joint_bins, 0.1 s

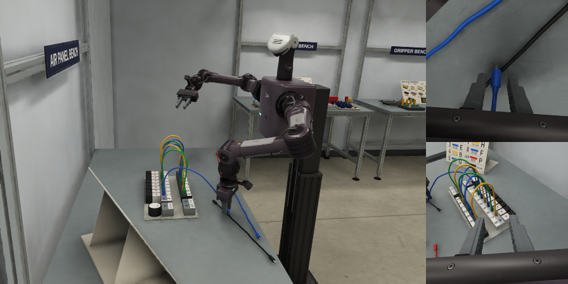R joints 108 95 -99 108 -46 41 -115, 498 -308 346, 44 76 -47, 87 -50 0, 33. L joints 61 72 -87 116 -66 -9 92, 350 261 28, -4 -18 -98, 61 77 -17, 29. Torso joints 771. Base. Camera 678 1581 742, -18 -94 -30, -98 17 5

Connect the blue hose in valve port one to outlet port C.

128 128 128 128 128 128 128 77 128 128 128 128 128 128 128 0 128 128 128 128
